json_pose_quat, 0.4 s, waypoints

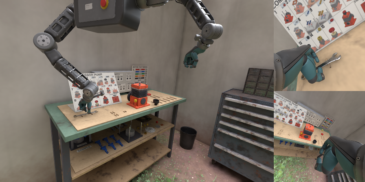R 295 -379 382, 0 1 -100, 65 76 0, 7, tips 17 31 106, 18 62 107, 7 44 74, -10 40 66. L 6 207 21, 0 0 -100, -24 -97 0, 11, tips 17 -29 106, 18 -65 108, 6 -43 74, -10 -40 65. Base. Camera -560 -549 425, 83 51 -24, 54 -84 6
{"right": {"position": [0.295, -0.379, 0.382], "rotation": [0.002, -0.345, -0.939, -0.002], "gripper": 0.007, "thumb": [0.017, 0.031, 0.106], "index": [0.018, 0.062, 0.107], "middle": [0.007, 0.044, 0.074], "ring": [-0.010, 0.040, 0.066]}, "left": {"position": [0.006, 0.207, 0.021], "rotation": [0.000, -0.993, 0.119, 0.000], "gripper": 0.011, "thumb": [0.017, -0.029, 0.106], "index": [0.018, -0.065, 0.108], "middle": [0.006, -0.043, 0.074], "ring": [-0.010, -0.040, 0.065]}, "base": [0.000, 0.000, 0.000]}

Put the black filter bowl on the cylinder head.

{"right": {"gripper": 0.006, "middle": [0.007, 0.044, 0.073]}, "left": {"position": [0.006, 0.206, 0.056], "rotation": [0.001, -0.993, 0.120, 0.000], "middle": [0.006, -0.044, 0.074]}}
